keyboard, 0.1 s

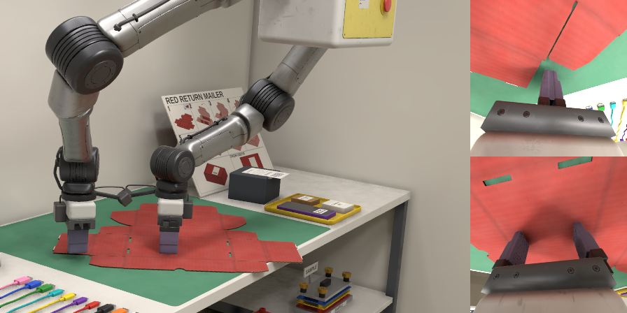R -111 531 1641, 0 100 0, -8 0 100, 80. L -289 519 1534, 0 100 0, 35 0 -94, 0. Camera 546, 1 20 98, 100 -7 0

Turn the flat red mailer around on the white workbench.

R> r1 L> f3
